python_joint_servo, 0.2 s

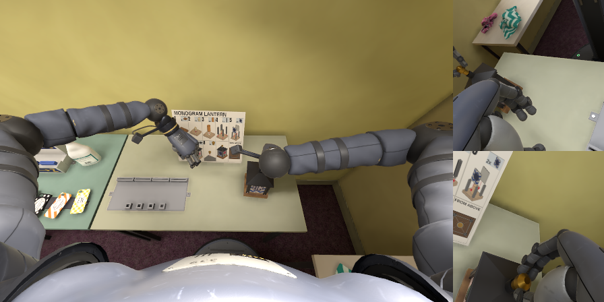R joints 74 36 -106 126 30 -94 117, 428 -123 205, 0 1 -100, 94 -33 -1, 15, tips 15 28 124, 24 59 125, 7 58 125, -10 41 57, -21 40 52. L joints 74 44 -100 88 119 -65 -94, 451 165 177, 1 0 -100, 56 83 0, 39, tips 15 -20 124, 24 -74 126, 6 -74 125, -10 -40 66, -21 -39 59. Torso joints 786. Base. Camera 119 2 757, 55 2 -83, 4 -100 0
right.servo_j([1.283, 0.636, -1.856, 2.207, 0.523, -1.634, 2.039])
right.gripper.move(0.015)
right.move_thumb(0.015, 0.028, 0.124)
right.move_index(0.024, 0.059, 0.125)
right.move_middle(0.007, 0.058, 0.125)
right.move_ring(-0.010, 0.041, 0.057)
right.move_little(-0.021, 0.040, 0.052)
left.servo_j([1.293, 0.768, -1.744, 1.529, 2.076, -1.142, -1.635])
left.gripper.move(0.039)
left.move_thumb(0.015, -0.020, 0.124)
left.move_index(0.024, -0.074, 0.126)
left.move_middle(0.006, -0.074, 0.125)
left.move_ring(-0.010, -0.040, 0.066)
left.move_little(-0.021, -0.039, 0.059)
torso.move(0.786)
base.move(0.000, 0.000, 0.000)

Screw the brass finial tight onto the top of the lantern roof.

right.servo_j([1.228, 0.497, -1.767, 2.074, 0.713, -1.903, 2.401])
right.gripper.move(0.001)
right.move_thumb(0.017, 0.040, 0.121)
right.move_index(0.023, 0.054, 0.124)
right.move_middle(0.006, 0.053, 0.123)
right.move_little(-0.021, 0.041, 0.051)
left.servo_j([1.293, 0.765, -1.743, 1.526, 2.077, -1.144, -1.636])
